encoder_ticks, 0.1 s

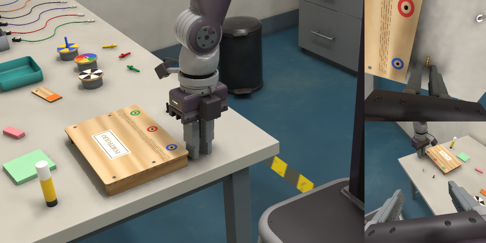R joints 25 39 41 120 -68 -60 140, 354 -131 216, 47 66 -58, 88 -40 26, 94. L joints -1 74 34 44 -1 24 101, 534 178 14, 8 1 -100, -99 -15 -8, 19. Torso joints 873. Camera 867 920 543, -33 -80 -50, -90 43 -9
2337,2489,2511,3409,1279,1368,3637,94,2031,2892,2430,2545,2034,2320,3199,19,873

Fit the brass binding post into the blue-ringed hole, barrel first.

2337,2489,2511,3409,1279,1368,3637,94,2030,2889,2433,2546,2029,2315,3204,19,873
